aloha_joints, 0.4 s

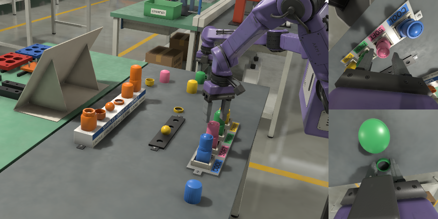R joints 73 61 100 47 -63 -97 -70, 542 -599 14, 0 0 -100, 100 -10 0, 40. L joints 150 12 32 121 -23 -52 13, 403 101 127, 0 0 -100, 80 60 0, 53. Torso joints 706. Base. Camera 318 1276 682, 19 -88 -42, -96 -25 9
[2.618, 0.209, 0.566, 2.104, -0.400, -0.906, 0.222, 0.56, 1.274, 1.067, 1.743, 0.819, -1.103, -1.686, -1.216, 0.42, 0.706, 0.000, 0.000, 0.000]

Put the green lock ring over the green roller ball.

[2.772, 0.315, 0.342, 2.188, -0.353, -0.907, 0.346, 0.71, 1.429, 1.193, 1.720, 1.108, -1.018, -1.896, -0.951, 0.34, 0.704, 0.000, 0.000, 0.000]
